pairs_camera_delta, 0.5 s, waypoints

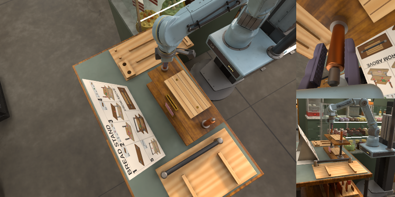R 73 -146 688, 5 32 95, 6 95 -32, 29. Base. Camera 853, -5 -32 -95

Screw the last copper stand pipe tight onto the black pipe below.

position x=+1 y=-1 z=+1 rotation rx=-0.3 ry=-2.1 rz=-6.2 grip=-29
